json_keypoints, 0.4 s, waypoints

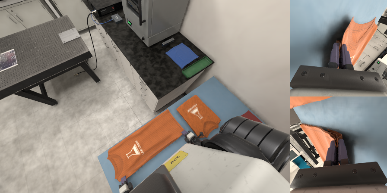R 15 -321 37, 64 -2 -77, -77 2 -64, 5. L 33 286 37, 63 -1 -77, 77 -2 63, 5. Base. Head -35 69. Camera 206 -32 958, 30 -21 -93, -58 -82 0
{"right": {"points": [-61.5, -319.2, 129.4, 24.5, -321.5, 44.7, 5.0, -321.0, 28.7]}, "left": {"points": [-43.3, 287.4, 129.7, 42.3, 285.6, 44.7, 23.0, 286.0, 28.9]}, "base": [0.0, 0.0, 0.000], "head": [-0.613, 1.200]}

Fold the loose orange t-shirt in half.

{"right": {"points": [-67.6, -318.9, 124.3, 18.5, -321.3, 40.0, 1.2, -321.0, 25.4]}, "left": {"points": [-49.5, 287.0, 124.7, 36.3, 285.4, 40.0, 18.8, 285.9, 25.4]}, "base": [0.0, 0.3, 0.000]}
